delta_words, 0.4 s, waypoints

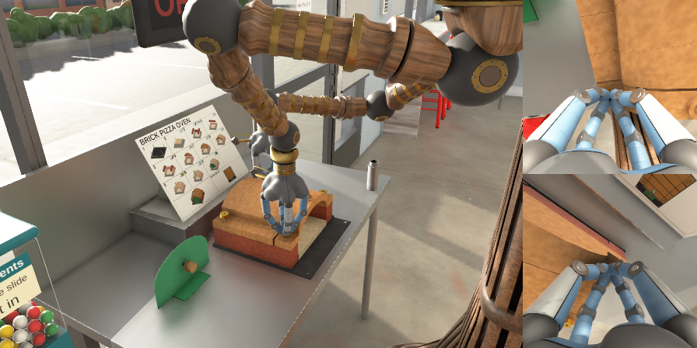R -4 658 1349, -1 100 0, 65 1 76, 3, tips 0 -14 178, 10 -5 176, 4 8 176, -7 -1 176. L 45 655 1002, 0 100 -1, -12 1 99, 6, tips 0 13 180, 13 0 179, 0 -13 179, -12 0 179. Base. Camera 787, -2 43 90, 100 4 0

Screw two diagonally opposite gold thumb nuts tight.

R right 3 up 3 away 2 ccw 16 close 3t500511494i487505493m495487493r512500492 L down 1 away 1 close 2t500499499i500500499m500501499r501500499 B500500500
